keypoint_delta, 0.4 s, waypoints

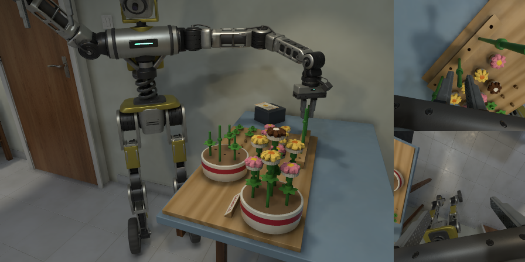R -433 20 885, 0 100 0, -98 0 -20, 110. L 412 400 1036, 0 100 0, -100 0 -9, 22. Base. Camera 572, -2 40 92, 100 4 0

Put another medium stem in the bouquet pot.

L500500500516499502484499498 B500500500
